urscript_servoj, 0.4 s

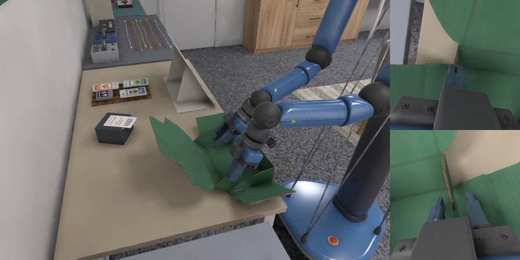R joints -20 9 70 -24 -35 32, 622 -76 834, 75 2 -66, 2 -100 0, 42. L joints -6 22 71 -2 -71 8, 652 166 880, 38 0 -92, 3 -100 1, 2. Torso joints 763. Base. Camera 902 725 1492, -19 -79 -58, -97 25 -1
servoj([-0.3439, 0.1638, 1.2278, -0.4140, -0.6173, 0.5635]) # right
rq_move(141) # right
servoj([-0.1020, 0.3905, 1.2339, -0.0434, -1.2351, 0.1444]) # left
rq_move(249) # left
set_torso([0.763])
set_base([0.000, 0.000, 0.0000])

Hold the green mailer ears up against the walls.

servoj([-0.3460, 0.1639, 1.1787, -0.4894, -0.5607, 0.6410]) # right
servoj([-0.1496, 0.0853, 1.4140, -0.2034, -0.7224, 0.2911]) # left
rq_move(255) # left
set_torso([0.761])
set_base([0.000, 0.000, -0.0002])
